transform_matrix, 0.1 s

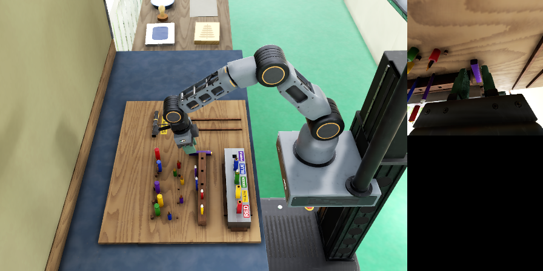R 520 23 57, -26 0 -97, -2 -100 0, 27. Base. Camera 466 934 1088, 0 -68 -73, -100 0 -1
matrix: 0.966 -0.016 -0.257 0.520 -0.016 -1.000 0.003 0.023 -0.257 0.001 -0.966 0.057; gripper: 0.027
base: 0.000 0.000 0.000

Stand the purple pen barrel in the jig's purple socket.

matrix: 0.966 -0.025 -0.257 0.520 -0.024 -1.000 0.005 0.023 -0.257 0.001 -0.966 0.037
